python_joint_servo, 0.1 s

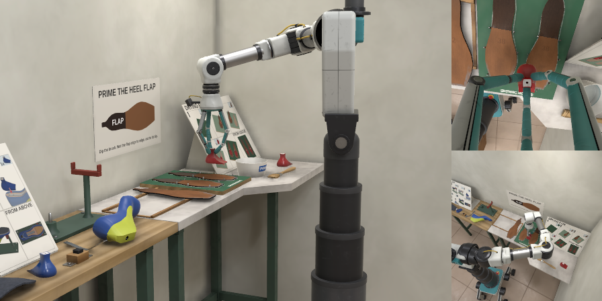R joints 81 73 -96 98 -95 76 -30, 456 -393 122, -1 -1 -100, -57 -82 1, 15, tips 0 -13 199, 13 7 199, -11 7 199. Torso joints 443. Base. Camera -24 1996 543, 18 -97 -17, -98 -18 -1
arm.servo_j([1.415, 1.283, -1.673, 1.711, -1.666, 1.330, -0.521])
arm.gripper.move(0.015)
arm.move_thumb(0.000, -0.013, 0.199)
arm.move_index(0.013, 0.007, 0.199)
arm.move_middle(-0.011, 0.007, 0.199)
torso.move(0.443)
base.move(0.000, 0.000, 0.000)

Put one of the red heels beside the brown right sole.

arm.servo_j([1.389, 1.155, -1.671, 1.681, -1.691, 1.311, -0.312])
arm.gripper.move(0.000)
arm.move_thumb(0.000, -0.006, 0.196)
arm.move_index(0.004, -0.001, 0.195)
arm.move_middle(-0.004, 0.002, 0.196)
